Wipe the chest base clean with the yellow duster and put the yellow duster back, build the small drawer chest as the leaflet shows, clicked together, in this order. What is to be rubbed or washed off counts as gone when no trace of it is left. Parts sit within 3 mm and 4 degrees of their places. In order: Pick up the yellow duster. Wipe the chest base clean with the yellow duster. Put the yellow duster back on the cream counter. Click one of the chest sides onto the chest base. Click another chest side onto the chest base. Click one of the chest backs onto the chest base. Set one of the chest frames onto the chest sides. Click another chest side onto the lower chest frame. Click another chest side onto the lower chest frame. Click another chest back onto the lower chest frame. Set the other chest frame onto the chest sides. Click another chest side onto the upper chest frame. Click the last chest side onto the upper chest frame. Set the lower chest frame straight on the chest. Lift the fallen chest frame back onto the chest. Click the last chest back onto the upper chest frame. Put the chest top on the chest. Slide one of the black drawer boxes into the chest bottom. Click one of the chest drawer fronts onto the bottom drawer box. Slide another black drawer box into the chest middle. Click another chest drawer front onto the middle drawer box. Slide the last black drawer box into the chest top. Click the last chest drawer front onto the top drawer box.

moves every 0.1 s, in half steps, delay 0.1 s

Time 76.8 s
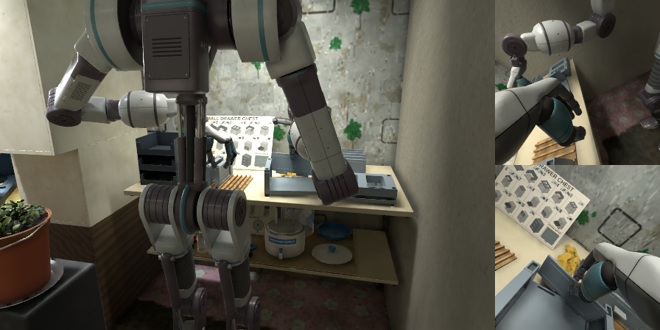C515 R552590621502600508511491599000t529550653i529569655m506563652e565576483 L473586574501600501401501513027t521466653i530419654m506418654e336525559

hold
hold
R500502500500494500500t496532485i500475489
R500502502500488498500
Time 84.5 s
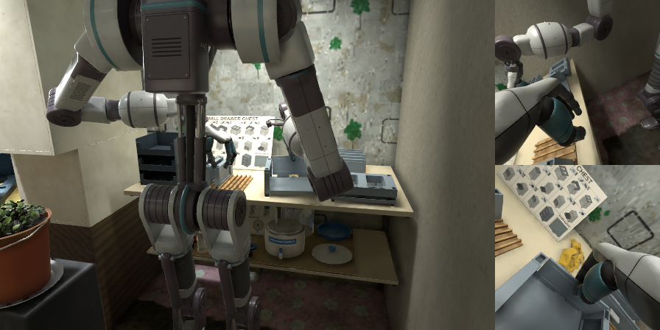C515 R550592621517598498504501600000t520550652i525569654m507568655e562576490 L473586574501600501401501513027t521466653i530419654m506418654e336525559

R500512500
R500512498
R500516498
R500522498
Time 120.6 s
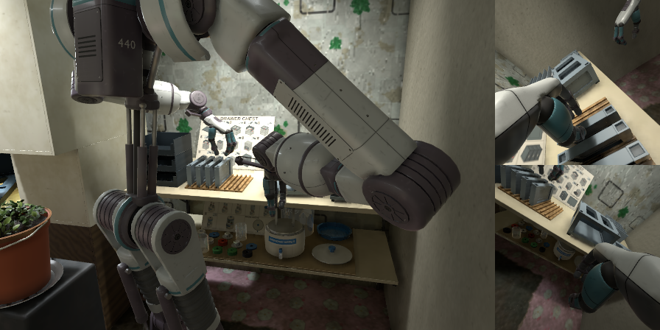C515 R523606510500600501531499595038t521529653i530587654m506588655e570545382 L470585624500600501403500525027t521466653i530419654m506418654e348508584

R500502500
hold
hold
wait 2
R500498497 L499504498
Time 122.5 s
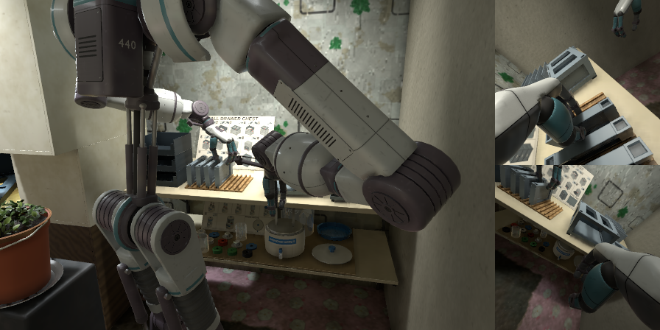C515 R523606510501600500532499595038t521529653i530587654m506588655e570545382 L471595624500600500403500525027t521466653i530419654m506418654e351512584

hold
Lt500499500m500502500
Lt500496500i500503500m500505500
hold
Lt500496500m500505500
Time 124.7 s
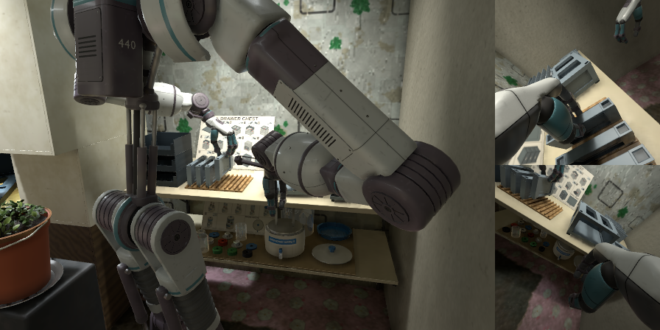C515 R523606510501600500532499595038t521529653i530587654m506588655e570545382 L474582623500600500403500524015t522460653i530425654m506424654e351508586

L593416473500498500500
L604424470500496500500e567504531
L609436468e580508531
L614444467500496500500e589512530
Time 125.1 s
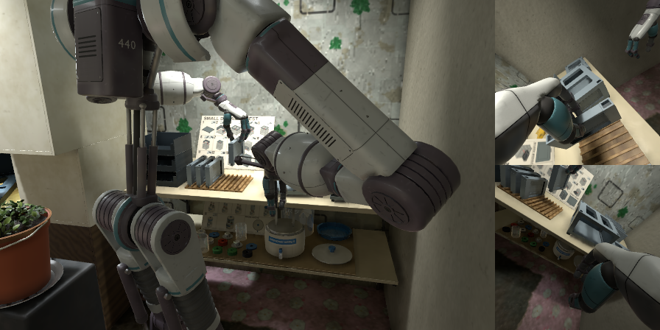C515 R523606510501600500532499595038t521529653i530587654m506588655e570545382 L494565617499600500402500522015t522460653i530425654m506424654e365509592

L618456466500494500500e598516525
L623464466500494500500e604516523
L625474466500496497500
L625484466500496497500
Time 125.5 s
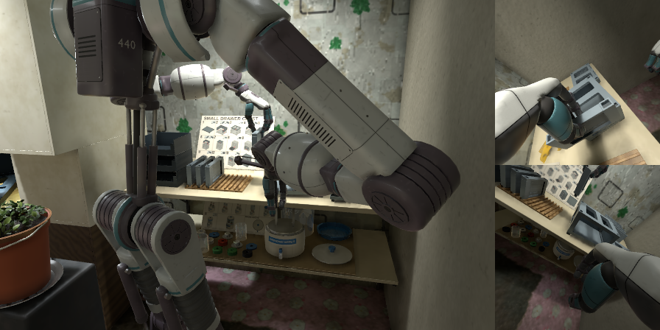C515 R523606510501600500532499595038t521529653i530587654m506588655e570545382 L519556610499600500402499518015t522460653i530425654m506424654e388512597

L627492468502494499500
L628496469502494499500
L628506469502496499500
R500500500 L625510469502496499500e617506490
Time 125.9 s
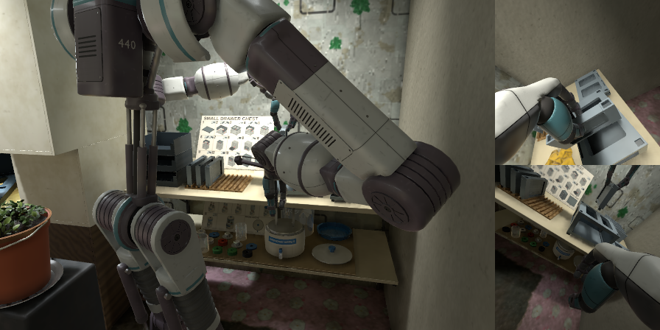C515 R523606510501600500532499595038t521529653i530587654m506588655e570545382 L546555603499600499401500515015t522460653i530425654m506424654e413516597

L619514471502496499500e610502485
L607514475t502479493m501509496
L584516481502498496500
L559518485502498496500
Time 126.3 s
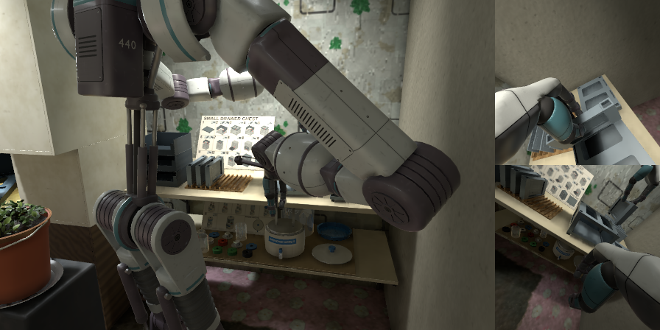C515 R523606510501600500532499595038t521529653i530587654m506588655e570545382 L570558597499600499401499513015t522460653i530425654m506424654e435516593

L529522492502498499500
L509520498
hold
L497506502
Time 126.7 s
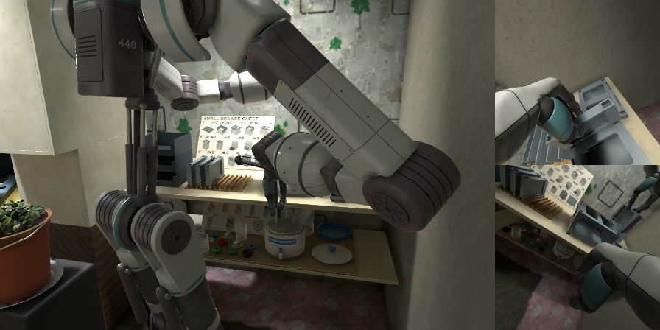C515 R523606510501600500532499595038t521529653i530587654m506588655e570545382 L576562596499600500401499512015t522460653i530425654m506424654e439518591

hold
L500502500
hold
hold
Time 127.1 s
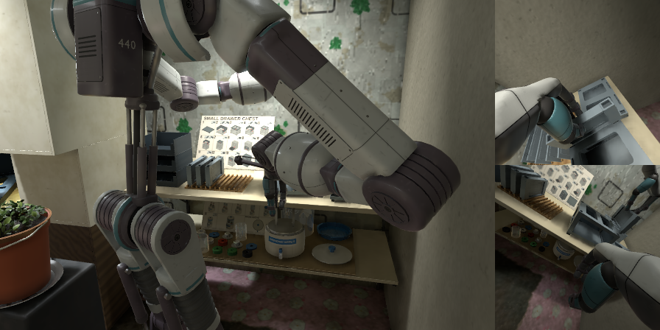C515 R523606510501600500532499595038t521529653i530587654m506588655e570545382 L576562596500600500401500512015t522460653i530425654m506424654e438518591

hold
hold
hold
L501500502
L501502502
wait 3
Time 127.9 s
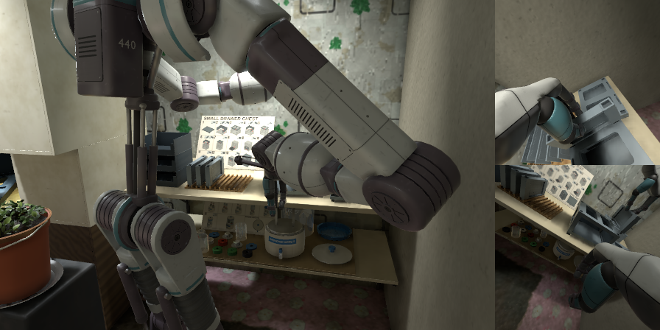C515 R523606510501600500532499595038t521529653i530587654m506588655e570545382 L576562596500600500401500512015t522460653i530425654m506424654e439518591

hold
L501504502501498502500
L504508502502498503500
L503510500
L502510499
L500512500
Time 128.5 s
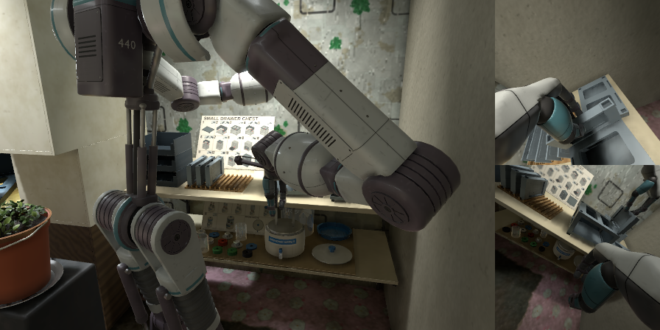C515 R523606510501600500532499595038t521529653i530587654m506588655e570545382 L576564596498600501401498511015t522460653i530425654m506424654e439518591

L500512500
L500510500
L500510500
L500512500
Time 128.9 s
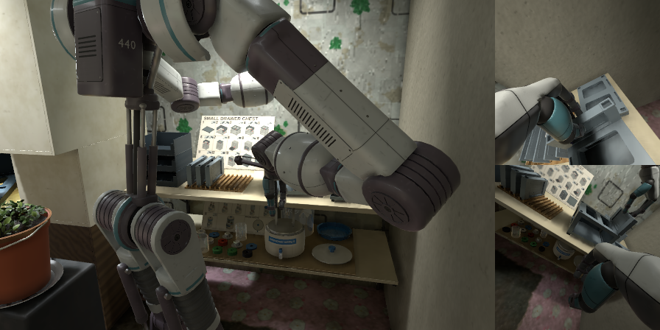C515 R523606510501600500532499595038t521529653i530587654m506588655e570545382 L576566596499600501401498511015t522460653i530425654m506424654e439519590

L500512500
L500514500
L500516500
hold
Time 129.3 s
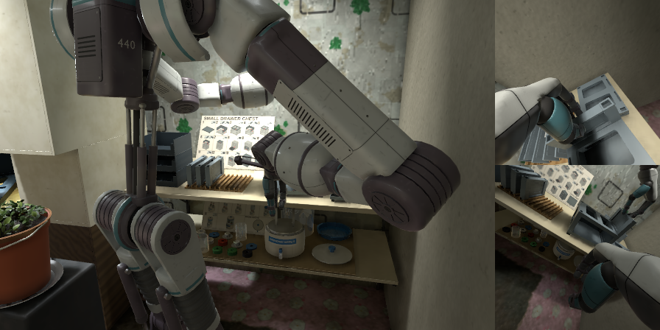C515 R523606509501600500532499595038t521529653i530587654m506588655e570545382 L576567596499600501401499511015t522460653i530425654m506425654e440520590

hold
hold
L498518501t503475492i499516494m500510496
L498522501i499517494m500511496
L498524501t504474491
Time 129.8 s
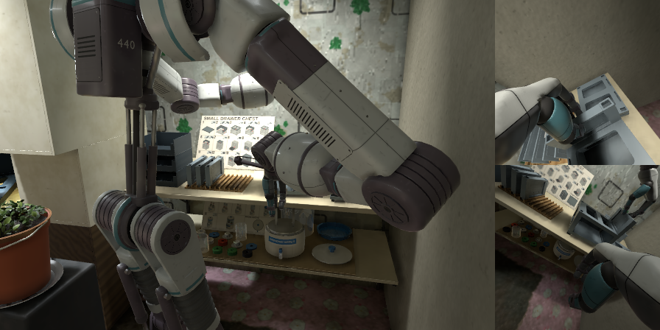C515 R523606509501600500532500595038t521529653i530587654m506588655e570545382 L576568596499600501401499511015t522460653i530425654m506425654e440520590

L498524501t503473491m500509497
hold
hold
L498518501t503476492i499515495m500508497
L498514501t501489497i500507498m500504499
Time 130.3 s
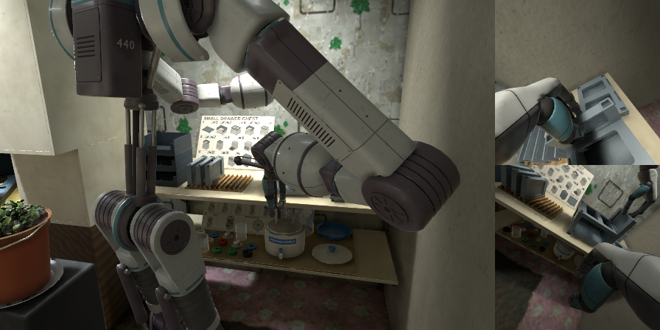C515 R522606509501600500532500595038t521529653i530587654m506588655e570545382 L576568596499600501401499511015t521460653i530425654m506425654e440520590

Lt500501500i501500500m501500500
L500512503i500499500m500499500
L498512501i500499500m500499500
L500502500t500501500i500499500m500499500
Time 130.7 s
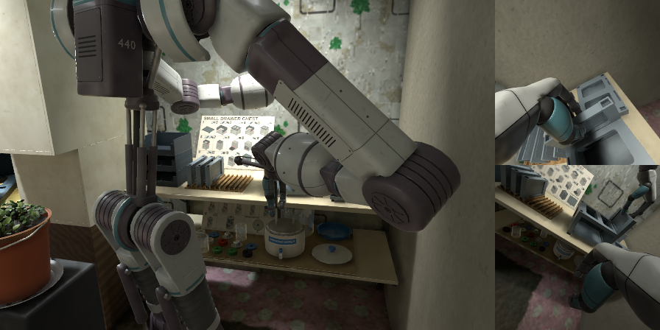C515 R523606509501600500532500595038t521529653i530587654m506588655e570545382 L576570596498600501401498511018t521462653i530424654m506424654e439521590

L500482500t500502500i500497500m500497500
L499470498t500504500i500496500m500496500
L497456500e499476511
L491450502t500501500i500498500m500498500e494472515
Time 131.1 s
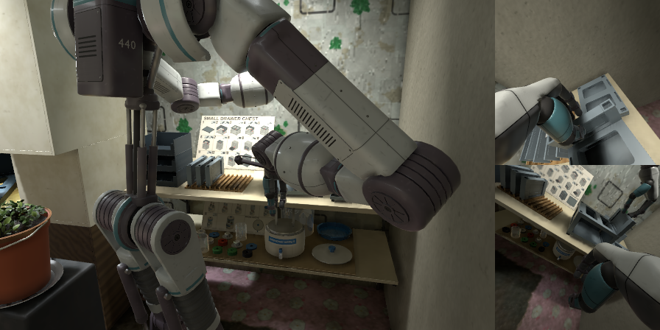C515 R523606510501600500532499595038t521529653i530587654m506588655e570545382 L576563596499600501401499511025t521465653i530420654m506420654e439518591

L470458510
L441476518498502501500t501500500i500499500m500499500
L408490528t500501500
L386500535499504498500i500499500
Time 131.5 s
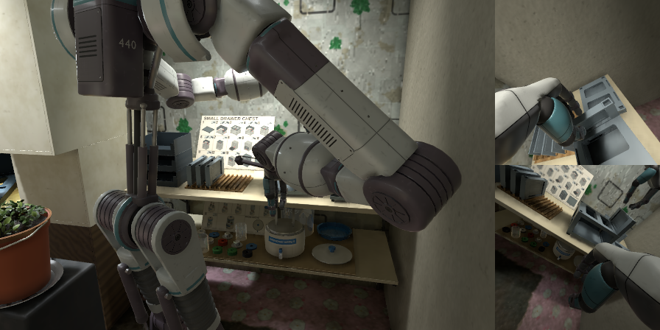C515 R523606510501600500532499595038t521529653i530587654m506588655e570545382 L565556600499600502401498512026t521465653i530419654m506419654e429515595

L374512540
L371522539498504501500e379498510
L373526538498506501500e380494505
L374530537498506501500e382494498
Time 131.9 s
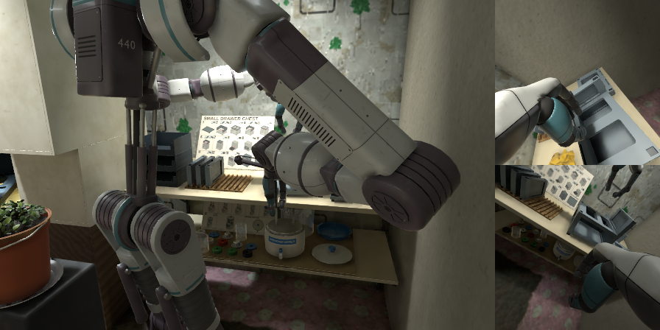C515 R523606510501600500532499595038t521529653i530587654m506588655e570545382 L539559608500600502401499515027t521466653i530419654m506419654e403515597

L373534535498506501500e383494490
L372536534e387490484
L372536534497504500500e390488482
L372538531497506500500e394484478
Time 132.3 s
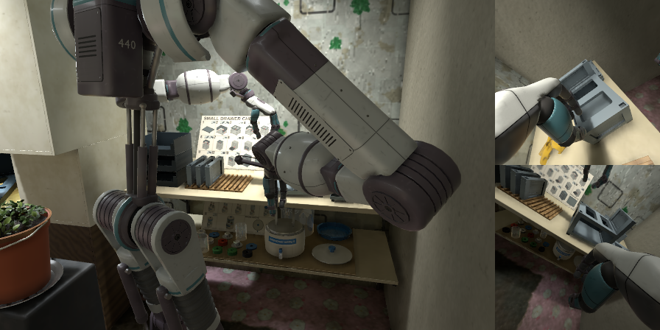C515 R523606510501600500532499595038t521529653i530587654m506588655e570545382 L512566615500600502402500518027t521466653i530419654m506419654e378514594

L374540530498506501500
L376536530498504501500
L374540527497504502500
L374540527498504501500
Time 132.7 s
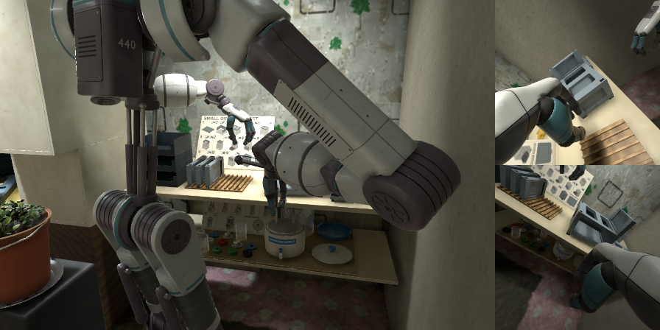C515 R523606510501600500532500595038t521529653i530587654m506588655e570545382 L485574621500600500402500522027t521466653i530419654m506419654e357509588

L381536526500504500500
L393538522498504501500
L421532516e457476483
L447530510e474484490
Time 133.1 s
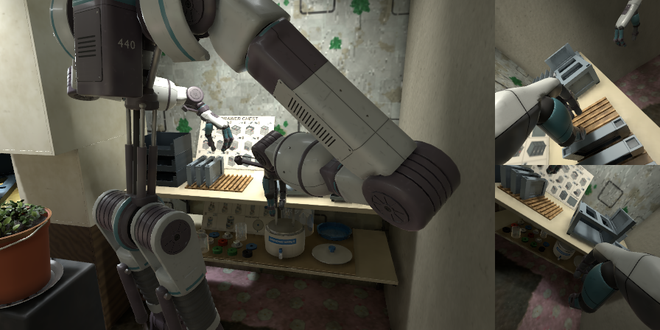C515 R523606510501600500532499595038t521529653i530587654m506588655e570545382 L463581626501600500403501524027t521466653i530419654m506419654e343503583

L474528505
L492522503
L500514500
hold
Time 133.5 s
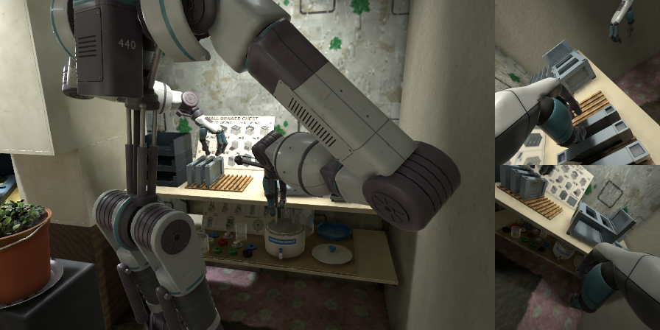C515 R523606510501600500532499595038t521529653i530587654m506588655e570545382 L460586627500600500403500524027t521466653i530419654m506419654e342504582

hold
hold
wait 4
L502498499
hold
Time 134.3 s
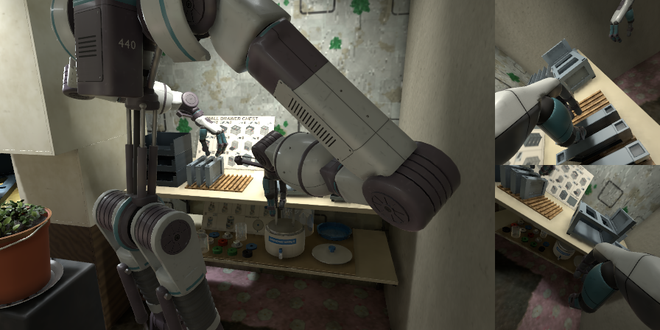C515 R523606510501600500532499595038t521529653i530587654m506588655e570545382 L460586627500600500403500524027t521466653i530419654m506419654e342504582

L500500500
hold
L500502500
L502510499500502500500
L506520498
L506532498
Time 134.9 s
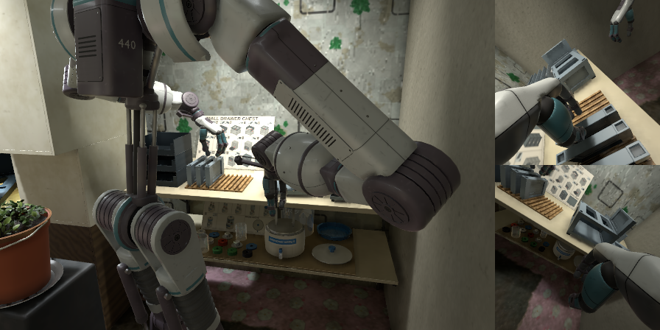C515 R523606510501600500532499595038t521529653i530587654m506588655e570545382 L460587626500600500403500525027t521466653i530419654m506419654e343505582

L504538499
L502534499
L502522499
L500510500
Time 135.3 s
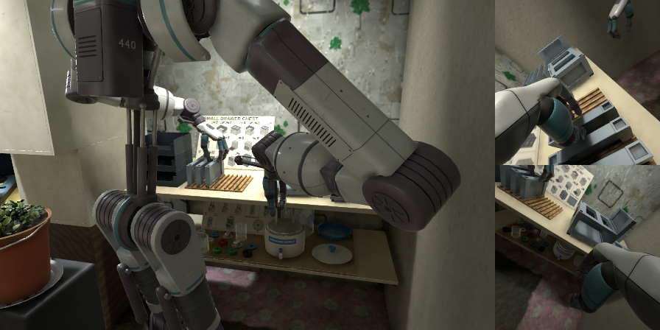C515 R523606510501600500532499595038t521529653i530587654m506588655e570545382 L461594626500600500403500525027t521466653i530419654m506419654e345508582

L500504500
hold
hold
Lt500497500i500502500m500503500
Lt500496500i500504500m500504500
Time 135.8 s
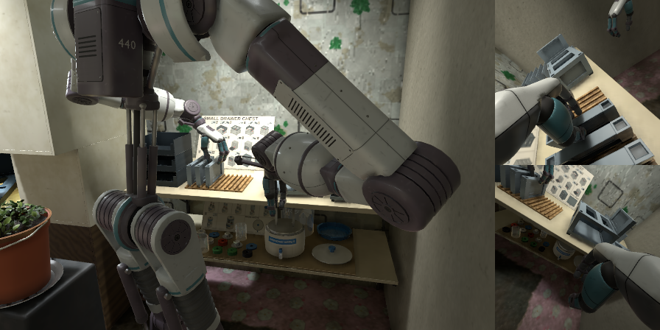C515 R523606510501600500532499595038t521529653i530587654m506588655e570545382 L461595626500600500403500525026t521466653i530419654m506419654e345508582

Lm500504500
Lt500497500i500504500m500504500
Lt500497500i500504500m500504500
Lt500501500i500504500m500499500
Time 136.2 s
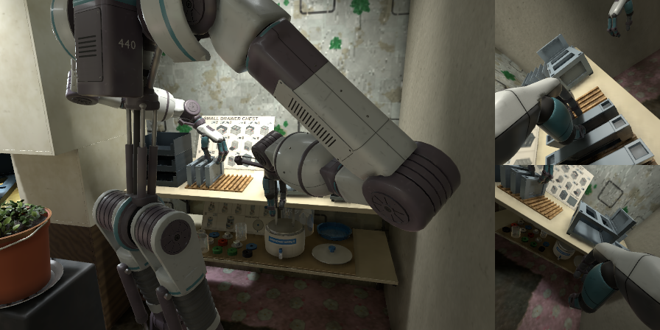C515 R523606510501600500532499595038t521529653i530587654m506588655e570545382 L461595626500600500403500525019t521463653i530423654m506424654e345508582

Lt500497499i500501499m500501499
Lt501488497i499506498m500503499
Lt502478494i499511496m500507498
Lt502477493i499513496
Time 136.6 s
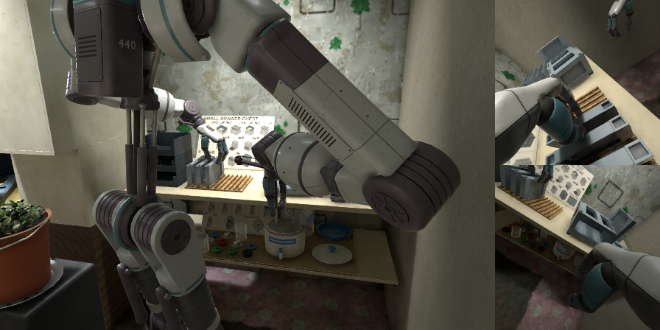C515 R523606510501600500532499595038t521529653i530587654m506588655e570545382 L461595626500600500403500525016t521461653i530424654m505424654e345508582

Li500514495m501508497
Li500515495m501509497
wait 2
L500486500
L502468499
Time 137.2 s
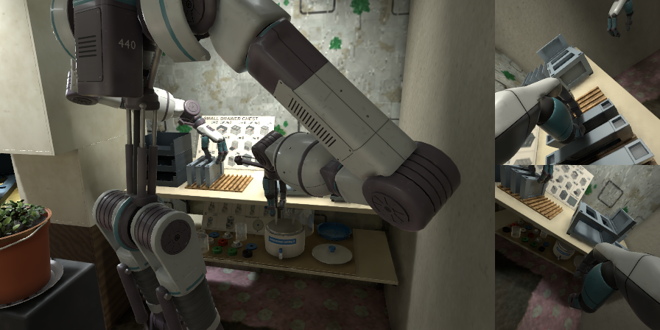C515 R523606510501600500532499595038t521529653i530587654m506588655e570545382 L461595626500600500403500525015t521460653i530425654m506424654e345508582

L506448498
L518436494
L545430483500498500500
L571430470500496500500e526492520
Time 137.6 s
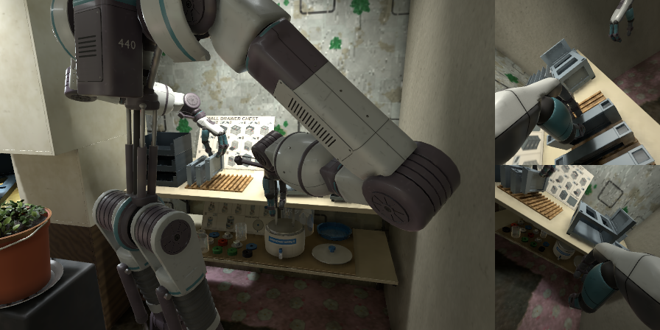C515 R523606510501600500532499595038t521529653i530587654m506588655e570545382 L464583625500600500403500525015t521460653i530425654m506424655e344505583

L592432462498494501500e542500525
L603434460500494500500e555510528
L607440458499494498500
L607446455499492498500
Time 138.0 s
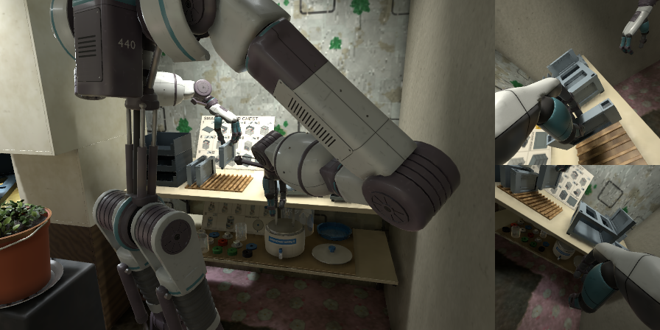C515 R523606510501600500532499595038t521529653i530587654m506588655e570545382 L483569617500600500402500521015t521460653i530425654m506424655e355506589

L610446455500492497500
L611454454502492499500
L607470458500492500500
L599482461500494500500
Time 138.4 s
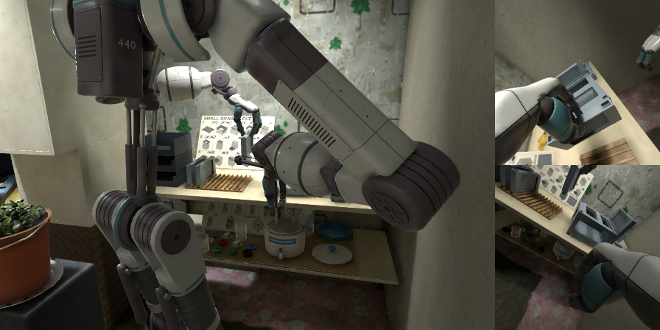C515 R523606510501600500532499595038t521529653i530587654m506588655e570545382 L506559608500600500401500515015t521460653i530425654m506424655e373512594

L578498470e567516511
L554508481500498497500
L527514492
L508518494
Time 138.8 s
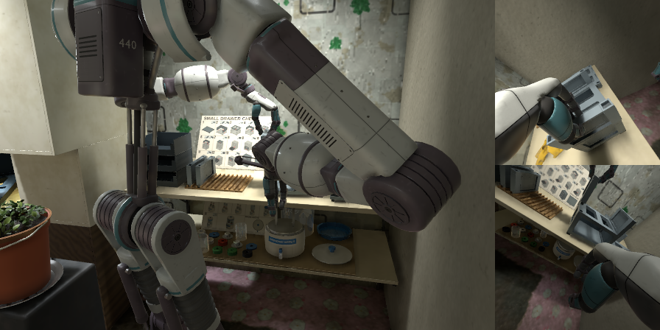C515 R523606510501600500532499595038t521529653i530587654m506588655e570545382 L521559603500600500401500512015t521460653i530425654m506424655e384515595

L500512500
L498504501
hold
hold
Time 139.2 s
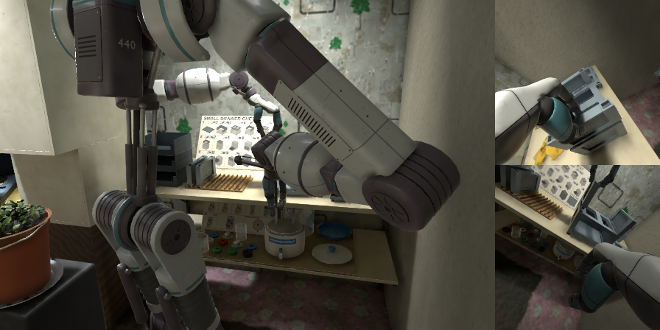C515 R523606510501600500532499595038t521529653i530587654m506588655e570545382 L522561602501600500401501512015t521460653i530425654m506424655e384515595

hold
L500500500501500502500
L502504499503498500500
L503508498504498499500
L502512499503498500500i500513496m500509496
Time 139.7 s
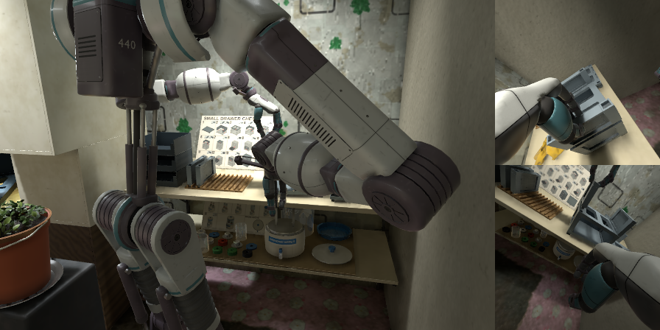C515 R523606510501600500532499595038t521529653i530587654m506588655e570545382 L522562602501600501401501511015t521460653i530425654m506424655e384516595

L502510499
L500512500
L500512500
L500512500
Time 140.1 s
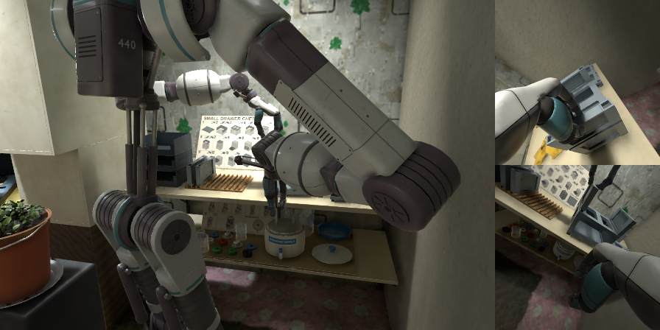C515 R523606510501600500532499595038t521529653i530587654m506588655e570545382 L522565602500600502401500511015t521460653i530425654m505424654e384517594

L500512500
L500512500
L500512500
L500514500
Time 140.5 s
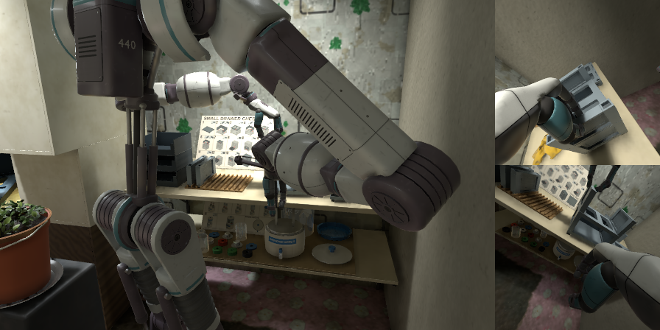C515 R523606510501600500532499595038t521529653i530587654m506588655e570545382 L522566602501600502401500511015t521460653i530425654m505424654e384518594

L500516500
L498516501501500502500
hold
hold
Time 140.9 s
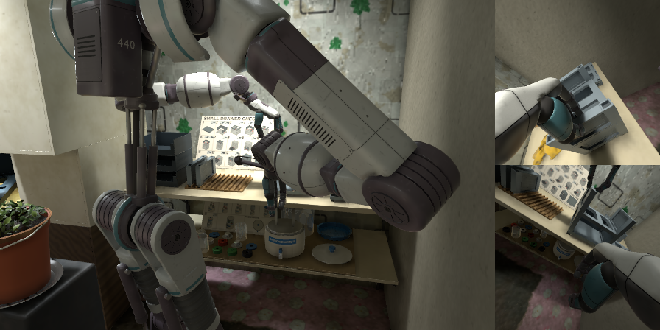C515 R523606509501600500532499595038t521529653i530587654m506588655e570545382 L522567602501600503401500511015t521460653i530425654m505425654e384518594

Lt503477492i499514495m501510496
L498518501t503475491i499516494m501510495
L500522500t503474491
L500526500
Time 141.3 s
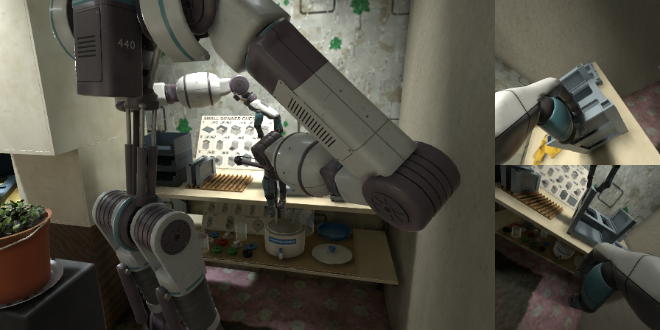C515 R523606509501600500532499595038t521529653i530587654m506588655e570545382 L522567602501600503401500511015t521460653i530425654m506425654e384518594

Li499516494m500508497
L498526501
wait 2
L498520501t502484495i500510497m500505498
L498516501t500497500i500502500m500501500
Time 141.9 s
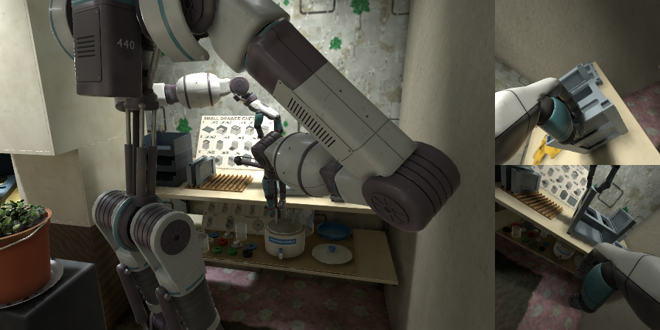C515 R522606509501600500532499595038t521529653i530587654m506588655e570545382 L522567602501600503401500511015t521461653i529426654m505425653e384518594

L498514501t500501500i500499500m500499500
hold
Lt500500499i500499500m500499500
L500498500t500501500m500499500
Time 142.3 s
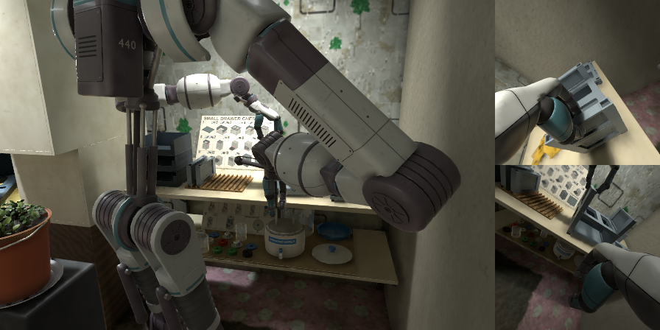C515 R523606510501600500532500595038t521529653i530587654m506588655e570545382 L522569602500600503401500511018t521462653i529424654m505423654e384519594

L499486498t500503500i500497500m500497500
L499474498
L499460498
L495454496i500499500m500499500
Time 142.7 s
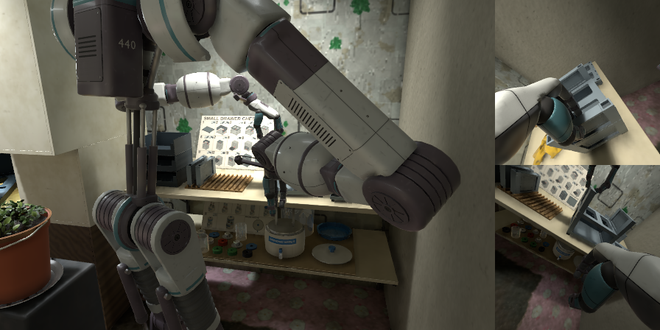C515 R523606510501600500532499595038t521529653i530587654m506588655e570545382 L522565602500600503401500511024t521465653i529421654m505421654e384517594

L478458484500496500500i500498500m500498500
L458474469500492500500
L436496446497488500500m500499501e429484487
L420512430497482500500i501499501
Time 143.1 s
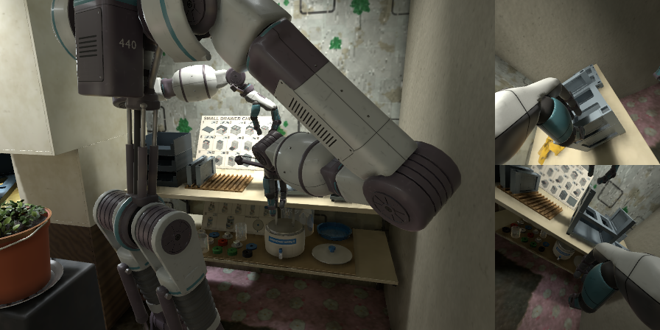C515 R523606510501600500532499595038t521529653i530587654m506588655e570545382 L516557598500600503400500507026t521465653i529419654m505419654e375513594

L419534416498478501500m501500501
L427554410498474501500
L443570410497472500500
L454578412497470500500
